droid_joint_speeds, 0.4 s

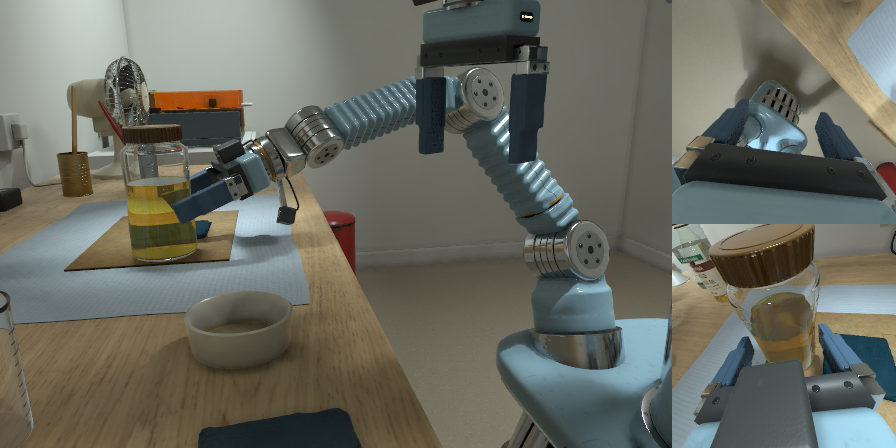R joints -18 30 2 82 -65 10 47, 743 -50 73, 89 29 -35, 31 -95 0, 94. L joints -14 12 14 63 -22 114 -130, 424 203 167, 0 0 -100, 50 -87 0, 94. Torso joints 250. Camera 620 673 221, -13 -96 -25, -99 14 -2

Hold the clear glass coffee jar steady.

[0.10, 0.12, 0.16, -0.18, 0.10, 0.08, -0.17, 0.00, 0.00, 0.00, 0.00, 0.00, 0.00, 0.00, 0.00, 0.00, 0.000]
